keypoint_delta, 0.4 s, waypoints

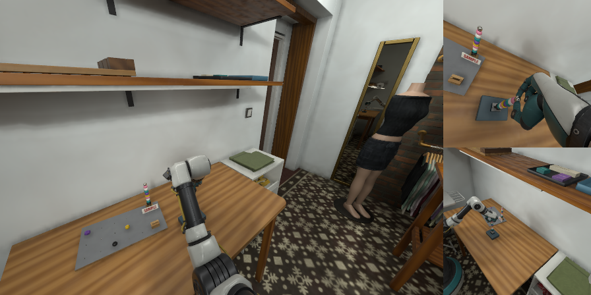R -121 465 548, 0 100 0, -35 0 94, 1, tips 16 34 106, 19 57 107, 7 44 64, -10 41 57, -21 41 52. Base. Camera 628, 1 40 92, 100 -3 0

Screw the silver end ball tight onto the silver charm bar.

R500501500496500503502500495t505517490i503484490m500501498r499503498l500500500 B500500500
